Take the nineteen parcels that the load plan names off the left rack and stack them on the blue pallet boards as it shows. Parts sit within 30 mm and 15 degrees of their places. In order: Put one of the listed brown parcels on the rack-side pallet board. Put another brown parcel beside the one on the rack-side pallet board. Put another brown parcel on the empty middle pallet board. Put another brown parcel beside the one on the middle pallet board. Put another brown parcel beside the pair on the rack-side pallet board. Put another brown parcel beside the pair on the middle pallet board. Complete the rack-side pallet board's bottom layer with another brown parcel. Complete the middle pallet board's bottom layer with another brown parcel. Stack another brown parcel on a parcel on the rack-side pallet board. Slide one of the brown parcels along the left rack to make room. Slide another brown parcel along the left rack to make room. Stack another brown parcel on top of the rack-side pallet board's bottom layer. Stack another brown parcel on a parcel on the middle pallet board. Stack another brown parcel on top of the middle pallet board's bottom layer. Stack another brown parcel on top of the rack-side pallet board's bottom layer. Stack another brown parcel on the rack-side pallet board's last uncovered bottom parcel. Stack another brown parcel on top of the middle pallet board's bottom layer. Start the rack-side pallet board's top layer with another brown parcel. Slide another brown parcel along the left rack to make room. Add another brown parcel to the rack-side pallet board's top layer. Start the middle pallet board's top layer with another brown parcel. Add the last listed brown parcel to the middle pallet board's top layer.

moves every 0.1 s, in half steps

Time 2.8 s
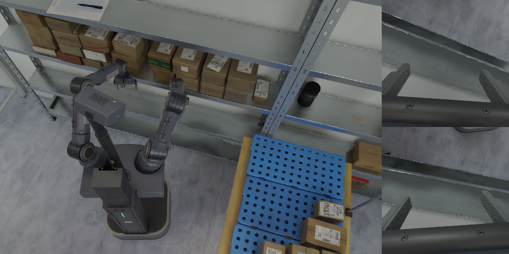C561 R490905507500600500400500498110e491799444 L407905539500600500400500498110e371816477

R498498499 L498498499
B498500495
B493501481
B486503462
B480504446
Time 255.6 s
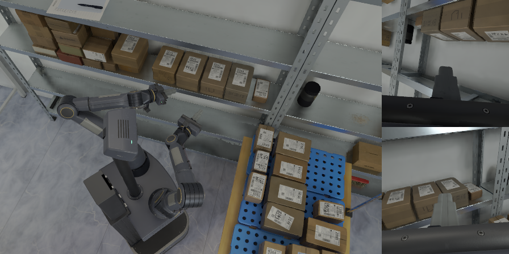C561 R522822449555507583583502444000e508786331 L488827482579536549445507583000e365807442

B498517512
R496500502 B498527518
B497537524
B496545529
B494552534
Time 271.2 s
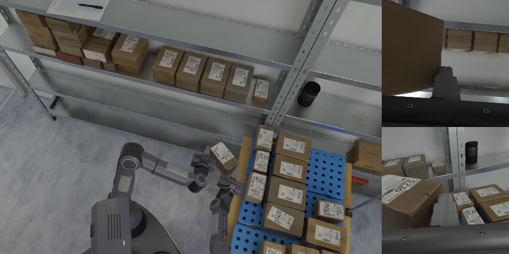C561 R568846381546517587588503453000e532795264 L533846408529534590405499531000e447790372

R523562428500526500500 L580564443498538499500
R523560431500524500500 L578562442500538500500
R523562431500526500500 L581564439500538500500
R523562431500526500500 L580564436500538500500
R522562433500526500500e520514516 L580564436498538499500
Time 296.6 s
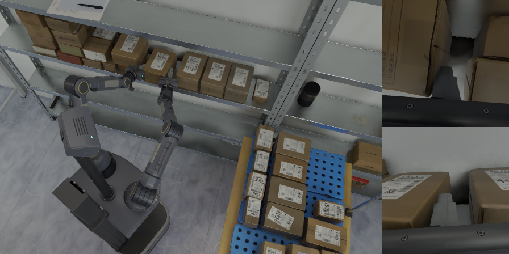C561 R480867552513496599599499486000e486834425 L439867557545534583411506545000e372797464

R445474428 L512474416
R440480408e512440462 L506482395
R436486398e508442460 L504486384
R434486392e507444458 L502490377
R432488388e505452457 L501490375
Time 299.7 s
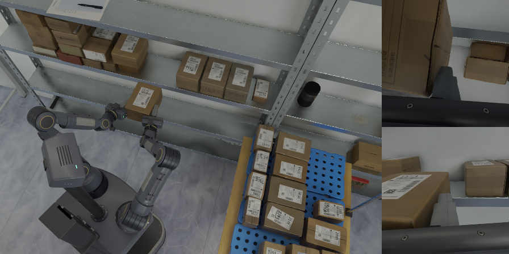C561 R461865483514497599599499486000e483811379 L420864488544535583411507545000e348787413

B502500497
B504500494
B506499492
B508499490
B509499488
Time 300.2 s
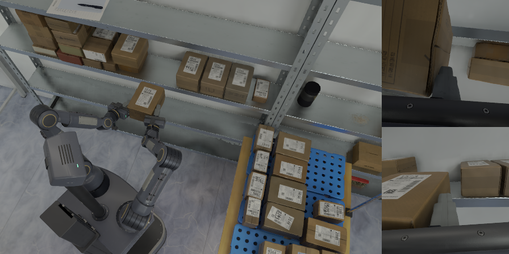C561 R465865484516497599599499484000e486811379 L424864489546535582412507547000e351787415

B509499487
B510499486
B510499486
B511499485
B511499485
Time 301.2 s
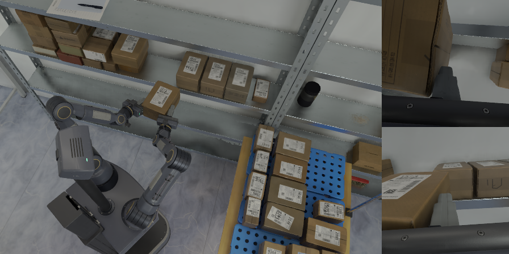C561 R485865483526497597597499474000e495811377 L445864493554535577417507555000e364787426

B505499494
hold
B501500498
B501500498
B503500496
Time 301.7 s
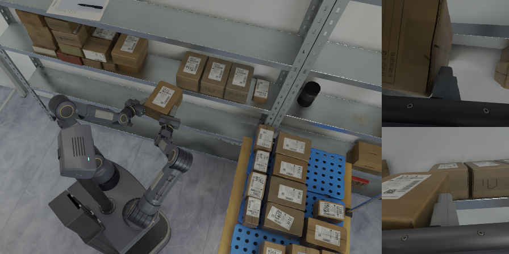C561 R488865483527497596596499473000e497811377 L448864493555535576417507556000e367787428

B504500494
B506499492
B508499490
B509499488
B509499486
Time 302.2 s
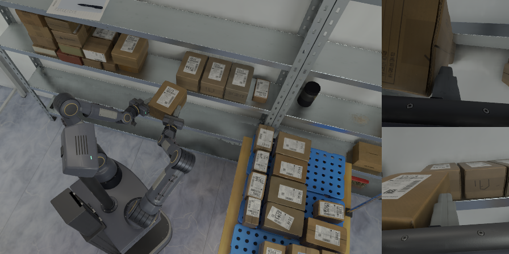C561 R495865482530497595595499470000e500811376 L455864494557535575419507558000e372787431

B510499486
B511499486
B511499485
B510499486
B509499487
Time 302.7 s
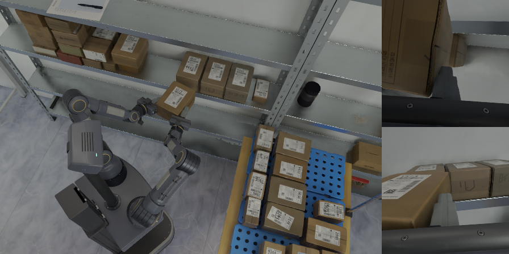C561 R505865481535497594594499465000e505811374 L466865495561535572422507563000e380787436

B509499488
B508499489
B507499490
B505499493
B503500495
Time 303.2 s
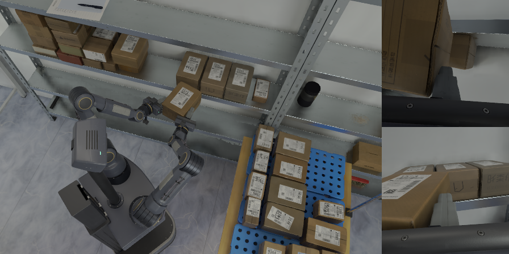C561 R513865480538497592592499462000e509811373 L474865494563535569425507565000e386787439

hold
B501500498
B502499498
B504499495
B506499492
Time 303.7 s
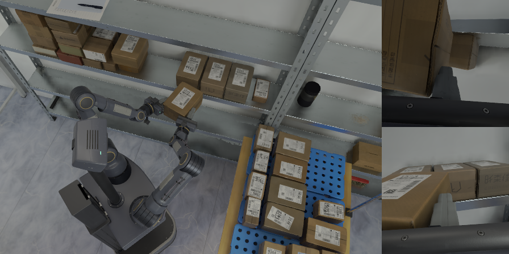C561 R515865479539497592592499461000e510811373 L476864494564535569425507566000e387787440

B507500490
B508499489
B509499487
B510499486
B511499485
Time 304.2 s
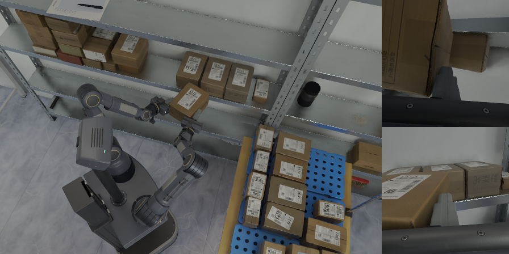C561 R523865477543497590590499457000e514811371 L486864494567535566428507569000e394787443

B511499485
B511499485
B510499487
B509499487
B508499489
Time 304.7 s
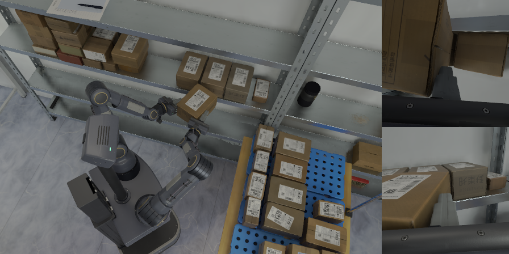C561 R534865474548497588588499452000e519811369 L497865493570535562432507573000e403787447

B507499490
B505499493
B503500495
B502500497
hold
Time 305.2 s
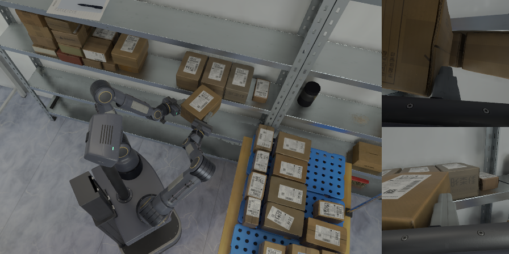C561 R538865473550497587587499450000e521811367 L502864492572535561434507574000e407787449

B502500498
B503500496
B505499493
B507499490
B508499489
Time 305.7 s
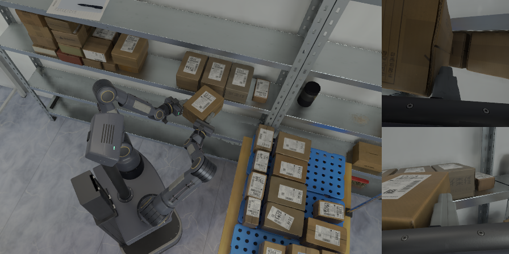C561 R542865471551497586586499449000e523811367 L506864492573534559435507576000e411787450

B509499488
B510499486
B511499485
B511499485
B510499486
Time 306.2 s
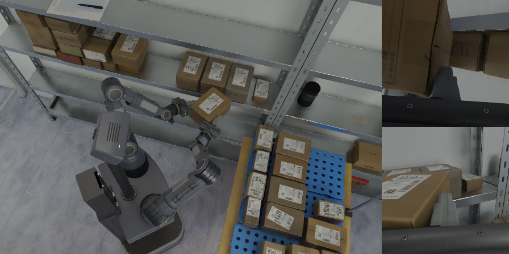C561 R552865468556497583583499444000e527811364 L517864490576535556439507579000e419787453

B510499486
B509499487
B509499488
B507499490
B506499492
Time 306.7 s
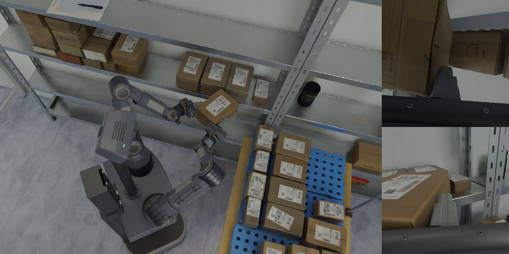C561 R560865464559497581581499441000e531811361 L527864488578535552442507581000e427787455

B504499494
B503500496
hold
B501500498
B502499496
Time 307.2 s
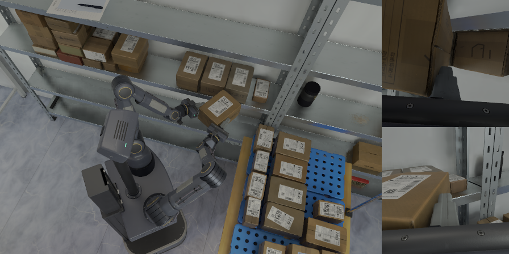C561 R563865463560497580580499440000e532811361 L529864487579535551444507582000e429787455

B505499494
B507499492
B508499489
B509499487
B509499487
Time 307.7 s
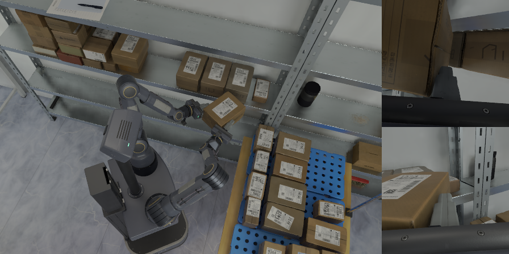C561 R569865459563497578578499437000e535811358 L536864485580535548446507584000e436787457

B510499486
B510499485
B511499485
B511499486
B510499487
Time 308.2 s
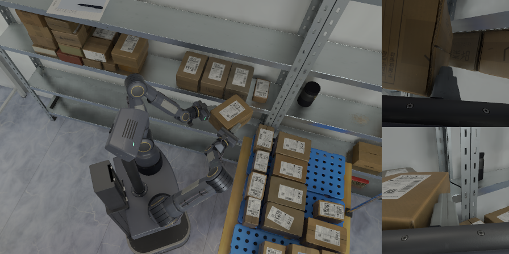C561 R578865454567497574574499433000e539811355 L547864481583535544451507587000e445787458

B509499487
B508499489
B506499491
B504500494
B503500496
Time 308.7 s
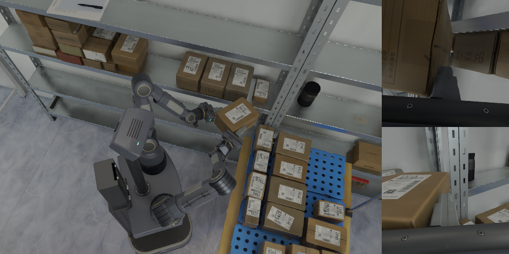C561 R585865450569497572572499431000e542811353 L554865478584535541454507588000e451787459

hold
B501500498
B502500497
B504499494
B506499492
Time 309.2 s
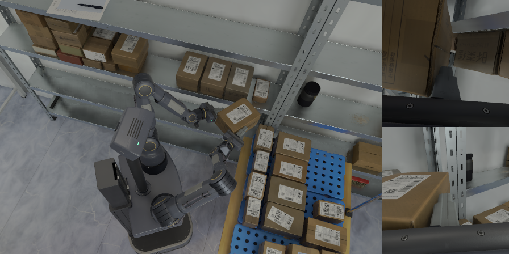C561 R586865449570497571571499430000e543811352 L556864477585534540455507589000e453787459

B507499490
B509499489
B510499487
B510499486
B510499485
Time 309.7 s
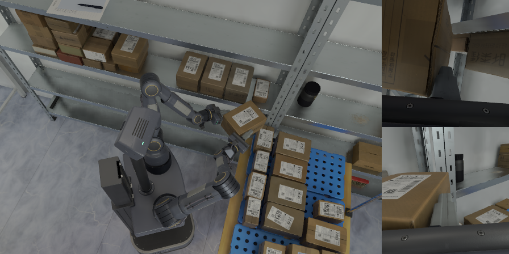C561 R594865444573497568568499427000e546811349 L565864474586535537459507591000e461787460

B511499485
B511499485
B510499486
B509499487
B508499489
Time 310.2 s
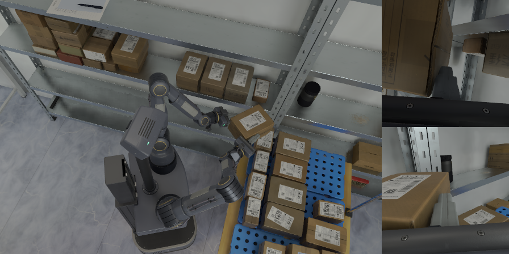C561 R602865438577497564564499423000e550811345 L575865469588535532463507593000e471787460

B506499491
B505499493
B504500495
hold
B501500499
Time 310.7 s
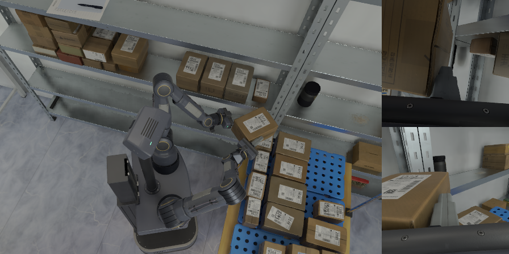C561 R606865434578497562562499422000e551811343 L580864466589535530466507594000e475787460

B501499498
B503499495
B505500492
B507500490
B509499489
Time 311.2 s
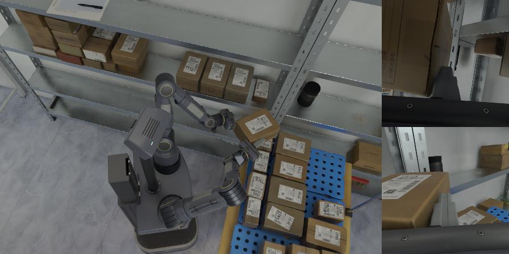C561 R608865432579497561561499421000e552811341 L582864464589534529467507594000e479787460

B510499488
B510499486
B510499485
B510498485
B510499486
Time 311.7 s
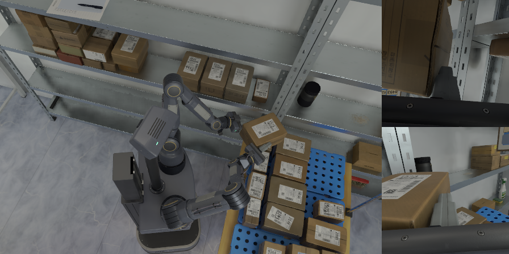C561 R617865425582497557557499418000e556811337 L592864458591535524472507596000e488787460

B510499486
B510499487
B509499488
B507499490
B505499492
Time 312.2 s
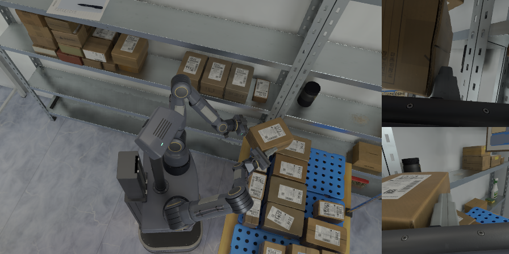C561 R623865418585497553553499415000e558811333 L601865452592535520476507597000e496787459

B504499495
hold
B501500498
B503500496
B506500492
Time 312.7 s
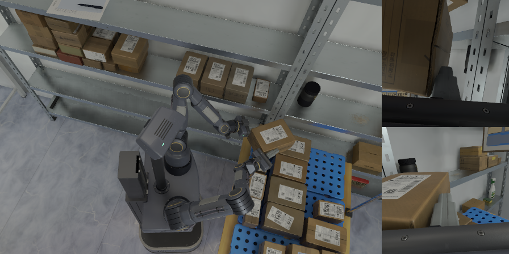C561 R625865416585497552552499415000e559811332 L603864451592534519478507597000e499787458

B508499489
B508499488
B507499490
B505500494
hold
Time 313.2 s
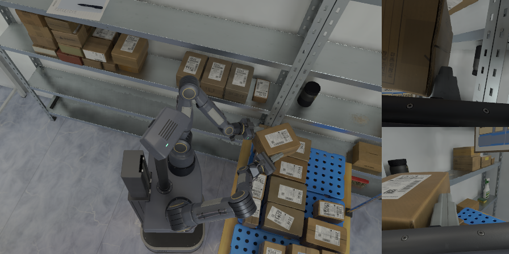C561 R630865410587497549549499413000e561811329 L609865446593535515481507598000e505787457

hold
hold
hold
hold
R489498531502496497500 L526500479499514497500
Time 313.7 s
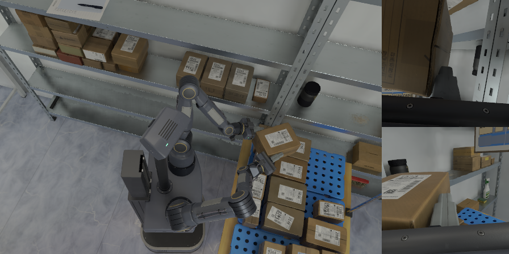C561 R630865411587497549549499413000e561811329 L609864446593534515481507598000e505787457

R502508533502504497500 L545510487499522497500
R517520538502512497500 L571524495499528497500
R529528542502518497500 L589534501499534497500
R536534544502522497500 L598538502499538497500
R537534545501522496500 L597540501499538497500
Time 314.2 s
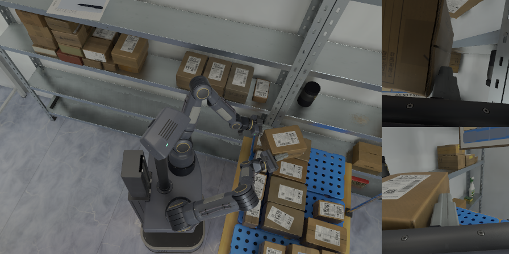C561 R640873413595497532532499405000e567820340 L626872452594534497500507600000e521791461

R534532545501522496500 L594538497499538497500
R537532545501522496500 L594538494498538499500
R539532546502522497500 L592536493498538499500
R537534545502520497500 L590536489497536498500
R534538543501518496500 L579542484497532498500
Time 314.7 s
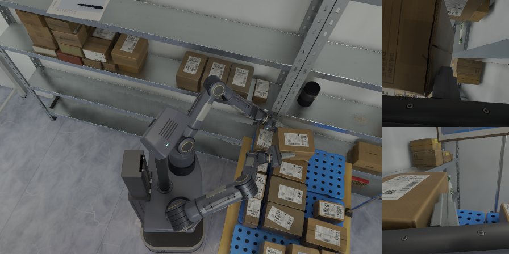C561 R654884418600497506506499400000e571837357 L649884459590535473527506596000e538809476

R528542534501512496500 L565544476497526498500
R518538527501504496500e496560545 L544542467497520498500
R507530522 L524532461
R496512519 L508514460
hold
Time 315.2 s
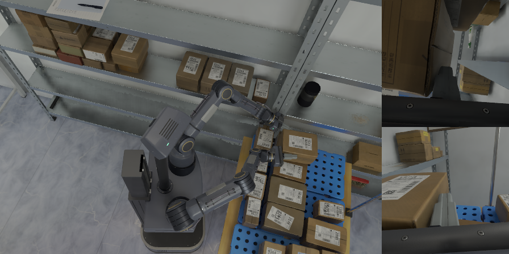C561 R660894420600497497497499400000e571850365 L659894461587535465535506593000e548822480

hold
hold
R491492528501494496500 L502494465
R491496530501496496500 L504496466497510498500
R492500533501498496500 L507502468497514498500
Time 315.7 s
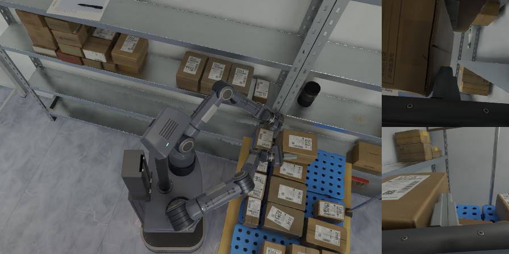C561 R660896421600497496496499400000e571851366 L660895462587535464536506593000e549823480

R492502533501498496500 L507504468497514498500
R493502532 L505506465
R491504528501496496500 L502506462495510497500
R490500525 L499502458
R490498525 L499500458
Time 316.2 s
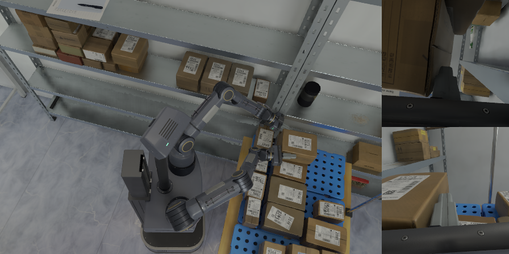C561 R660898422600496494494499400000e570856369 L661898463586534462538506592000e551826481

R491498523 L498500457496510499500
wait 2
L501496457
hold
R494496520 L499496458497508501500
R494494513 L499498470497504501500
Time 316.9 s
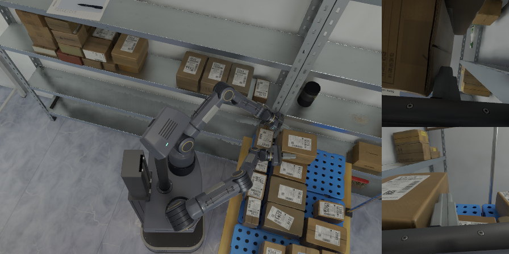C561 R660898422600495494494499400000e570856369 L661898463586534462538506592000e551827481

R495494504 L497498483497498501500
R495494497 L496498499500494500500
R496494488 L490498510500492500500
R496494488 L470494516500494500500
L447488517
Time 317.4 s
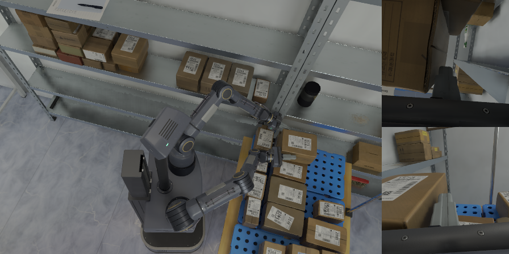C561 R660898420600495496496499400000e571854367 L657898466588534467533506594000e549825482

L437484515
L436486512
L437486510
R500498500 L439486511
R502496511 L447482510
